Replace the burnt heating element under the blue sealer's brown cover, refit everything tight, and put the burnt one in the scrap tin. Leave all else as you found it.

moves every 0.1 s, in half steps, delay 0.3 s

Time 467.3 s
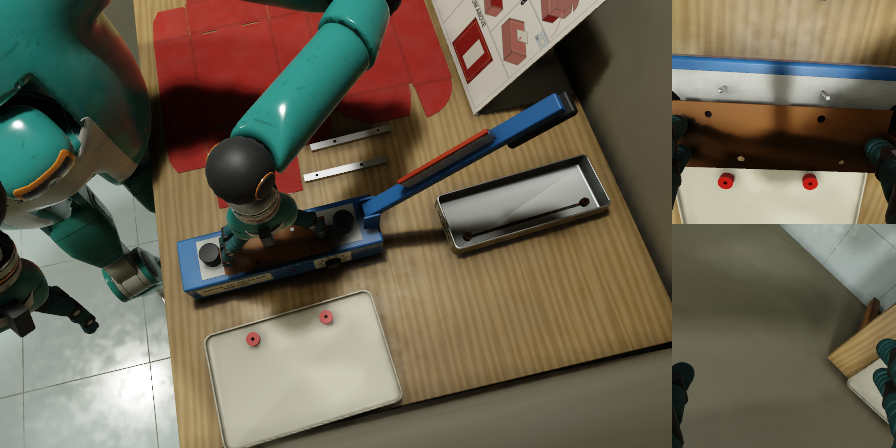C569 R410636264476587458552548570126t500425646i512574647m488574647e361575249 L469680312500600500597500524126t500569647i512424646m488424645e505625378

L501502512t500523489
L500502508498500498500
L500504502t500523489i500483491
L500508500t500523488
L500510500
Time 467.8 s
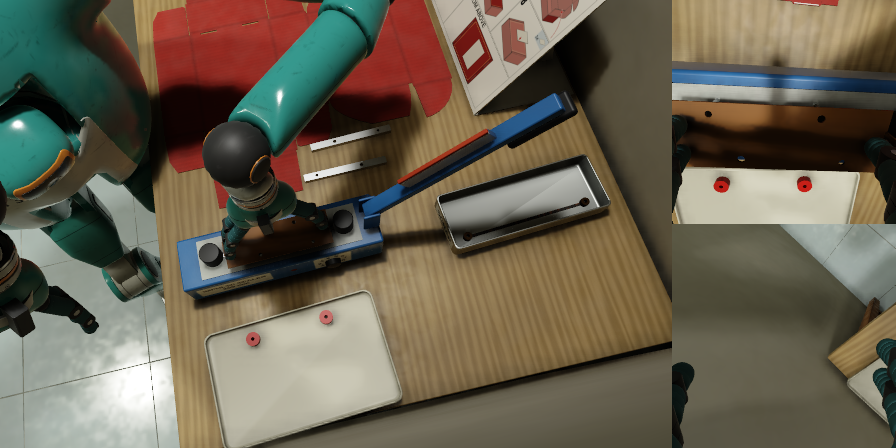C569 R410636264476587458552548570126t500425646i512574647m488574647e361575249 L470680315503600497597498524126t500569647i512424645m488424646e505624382

L500500500t500524488m500486492
hold
hold
hold
Li500481489m500484492
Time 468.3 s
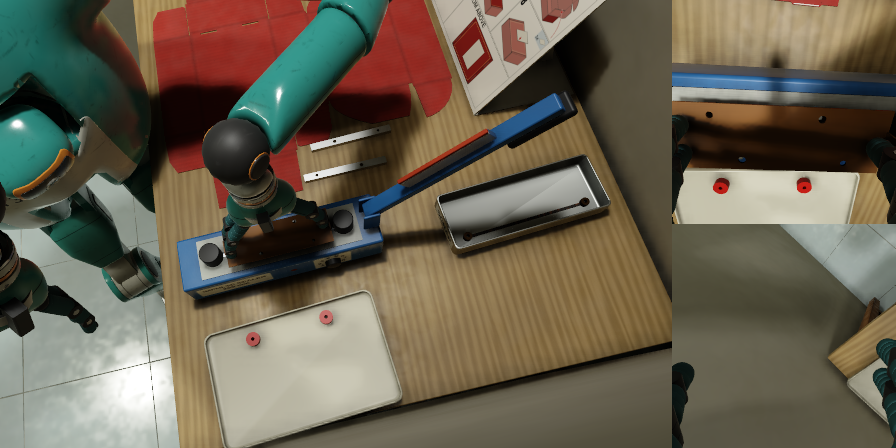C569 R410636264476587458552548570126t500425646i512574647m488574647e361575249 L469681315503600496597498524126t500570646i512425646m488425646e505625382

hold
Lm500483492
L500498500i500480489
L500496500m500483491
L500494492502500502500i500480489m500482491
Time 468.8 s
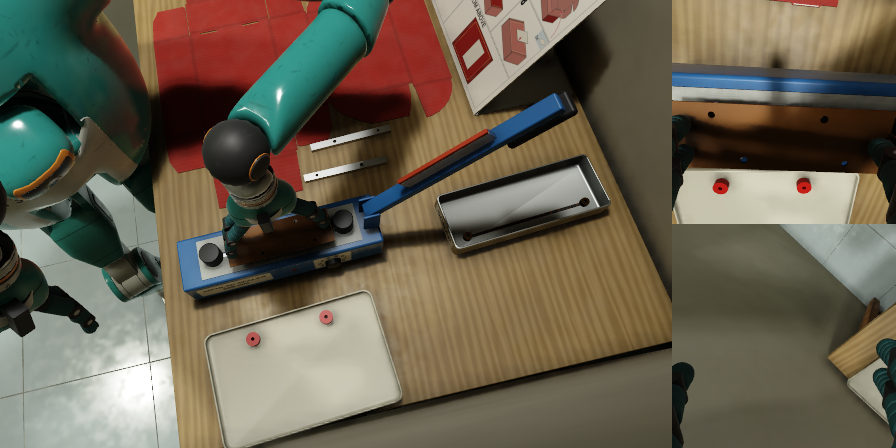C569 R410636264476587458552548570126t500425646i512574647m488574647e361575249 L470681315504600496597498524126t500571646i512426646m488426646e505625382

L499494478506500506500i500479489
L499496476508500508500
L499498486m500482490
hold
hold
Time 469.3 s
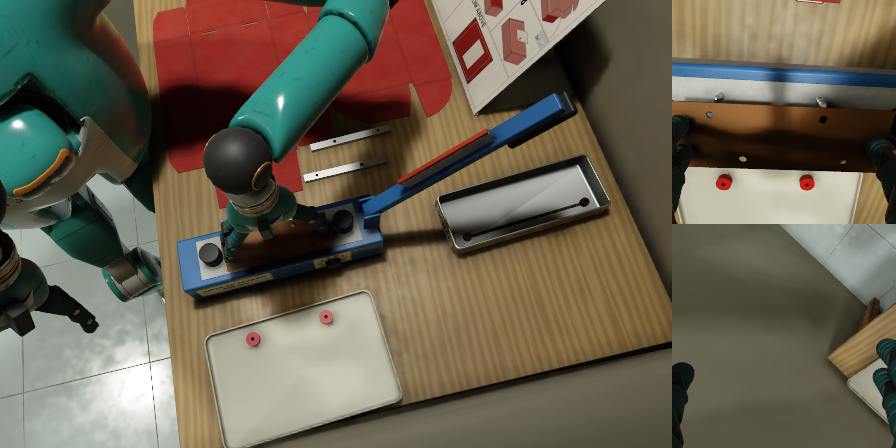C569 R410636264476587458552548570126t500425646i512574647m488574647e361575249 L469680312501600499597499524126t500570647i512425646m488425646e505625379

hold
Lt500524487
Li500480488m500482489
L502502510496500496500t500525487
L501504520490500493500
L499504520492500494500
